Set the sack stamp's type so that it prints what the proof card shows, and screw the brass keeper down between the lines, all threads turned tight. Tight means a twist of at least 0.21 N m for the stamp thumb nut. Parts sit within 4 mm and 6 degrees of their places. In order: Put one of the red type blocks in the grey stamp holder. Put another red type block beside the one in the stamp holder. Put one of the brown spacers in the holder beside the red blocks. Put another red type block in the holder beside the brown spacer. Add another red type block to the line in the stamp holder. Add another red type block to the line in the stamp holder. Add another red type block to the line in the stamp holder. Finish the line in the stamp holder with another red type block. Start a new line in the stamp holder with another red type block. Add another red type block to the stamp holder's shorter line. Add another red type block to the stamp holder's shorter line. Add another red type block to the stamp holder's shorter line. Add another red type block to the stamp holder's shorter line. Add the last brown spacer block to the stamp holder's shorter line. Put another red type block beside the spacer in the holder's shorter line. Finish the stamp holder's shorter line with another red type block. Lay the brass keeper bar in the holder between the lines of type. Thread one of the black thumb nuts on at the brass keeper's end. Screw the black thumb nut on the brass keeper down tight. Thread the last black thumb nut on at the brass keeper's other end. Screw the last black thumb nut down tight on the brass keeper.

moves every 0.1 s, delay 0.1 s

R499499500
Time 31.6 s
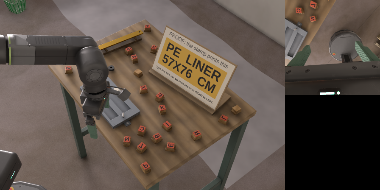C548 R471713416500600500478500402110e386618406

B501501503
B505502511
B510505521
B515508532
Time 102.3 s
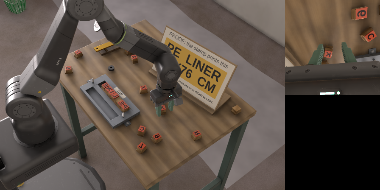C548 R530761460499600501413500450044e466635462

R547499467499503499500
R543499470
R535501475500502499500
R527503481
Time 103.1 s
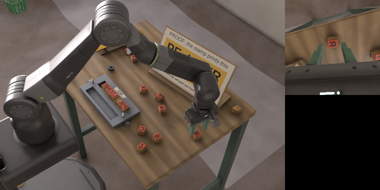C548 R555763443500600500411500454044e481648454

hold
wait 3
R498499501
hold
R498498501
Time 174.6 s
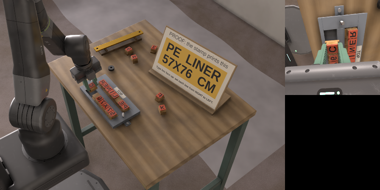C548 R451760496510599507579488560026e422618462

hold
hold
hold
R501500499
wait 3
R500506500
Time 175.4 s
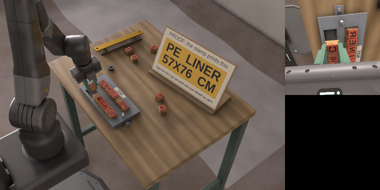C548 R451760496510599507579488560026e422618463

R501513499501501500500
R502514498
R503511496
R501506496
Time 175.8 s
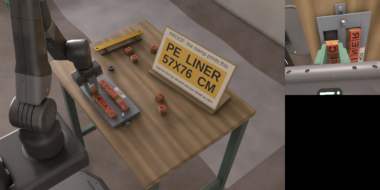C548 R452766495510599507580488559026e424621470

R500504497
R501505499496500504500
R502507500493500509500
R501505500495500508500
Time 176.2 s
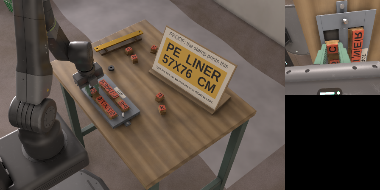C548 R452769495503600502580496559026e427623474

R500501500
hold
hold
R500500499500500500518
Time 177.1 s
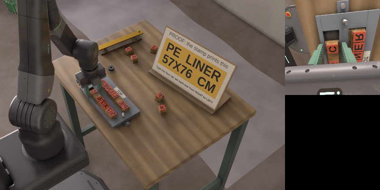C548 R452769495500600500580499559044e428623474

R500495500
R500486500
R504481504500504500500
R509482510500511500500
R515488519500519500500
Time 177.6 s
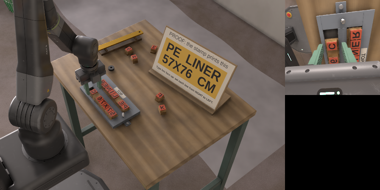C548 R453763496500600501583499555044e426620467

R522494529500528500500
R529498537500536501500
R533499542500542501500
R535500545500544500500
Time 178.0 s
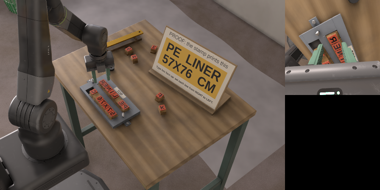C548 R464760510500600500599500511044e432624475

R536500546500545500500
R536500545500545500500
R534499543500543500500
R530499538500539499500
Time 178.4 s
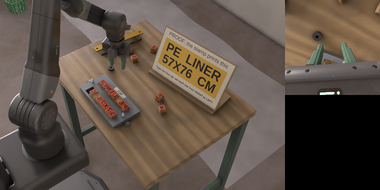C548 R480761531499600500584500445044e441633487

R526499533500534499500
R521500527501528500500
R517502521501522500500
R512504514500515500500
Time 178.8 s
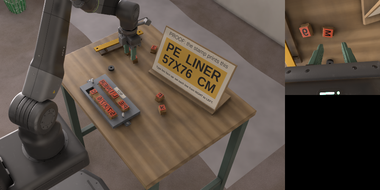C548 R490761545499600500548500412044e447640495

R506506508500508499500
R502504503501504499500
R500501500
hold
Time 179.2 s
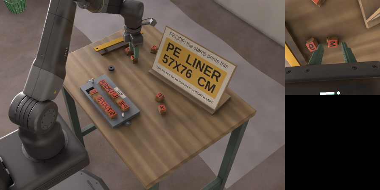C548 R493763549500600500537500407044e448642497

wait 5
R500499498
hold
hold
R499499499
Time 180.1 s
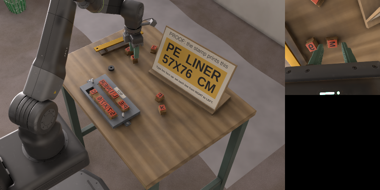C548 R493763549500600500538500407044e448642497

R499502499
R500507499
R500512499
R500514499
R499512499
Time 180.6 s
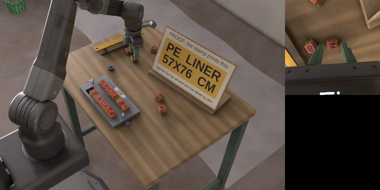C548 R493767549500600500538500407044e449645499

R499507499
R500503499
hold
hold
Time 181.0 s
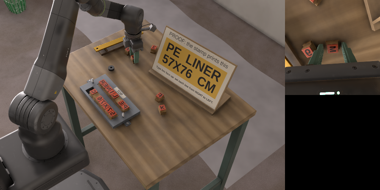C548 R493770549500600500538500407044e449646500

R500499499500500500469
hold
hold
hold
hold
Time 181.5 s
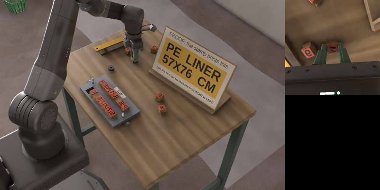C548 R493770549500600500538500407026e449646500

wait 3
R499489499
R499478498
R495472494500495500500
R490472489500489500500
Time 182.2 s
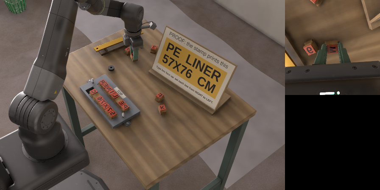C548 R492764549500600500539500408026e447641496

R482480481501480499500
R474489472501471498500
R466495464501462497500
R461498459500456497500
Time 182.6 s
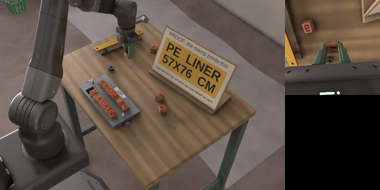C548 R483757539502600502569500428026e439631486

R459499457499454497500
R459499457499453496500
R460499458499454496500
R461499460499456496500
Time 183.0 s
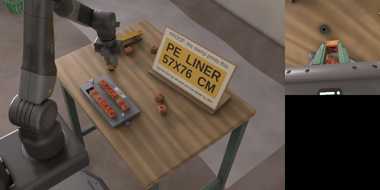C548 R465757520506600504599494491026e428622473

R466500464498461496500
R471500469498467497500
R477502476499474498500
R482505482499480498500
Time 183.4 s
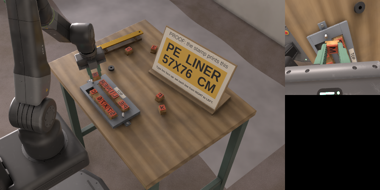C548 R451757505509599506588489546026e421618463

R489507489499488499500
R495507494499494500500
R499505498500498500500
R500502499
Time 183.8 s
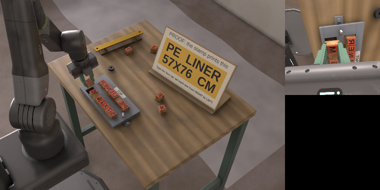C548 R447760500510599506579488560026e420618464

R500500499
hold
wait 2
R501500500
hold
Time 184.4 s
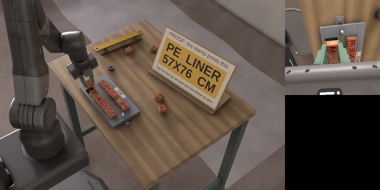C548 R447760501510599507579488560026e420618464

hold
R500500500
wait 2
R500506499
R500512499
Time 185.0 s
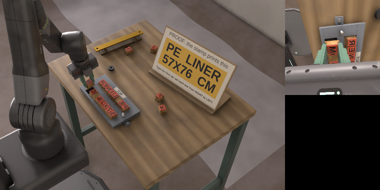C548 R447761501510599507579488560026e420619466

R502512497501500500500
R503507496
R502505496
R500506498
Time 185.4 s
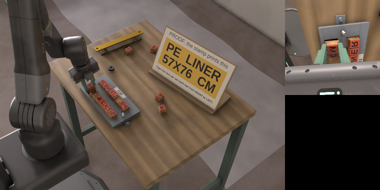C548 R448765500510599508579488559026e422621471

R499504499
R500503499499500501500
R502505499496500505500
R502507500493500509500
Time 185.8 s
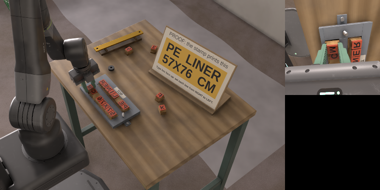C548 R448767499508599506580490560026e422622473

R500504501495500507500
R500501500498500503500
hold
hold
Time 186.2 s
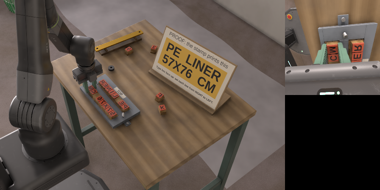C548 R448769500500600500580500560026e425624476

R500500500500500500518
hold
hold
hold
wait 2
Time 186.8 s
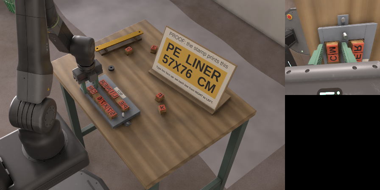C548 R448769500500600500580500560044e425624476

R500498499
R500490500
R502481502500498500500
R507477512500493500500
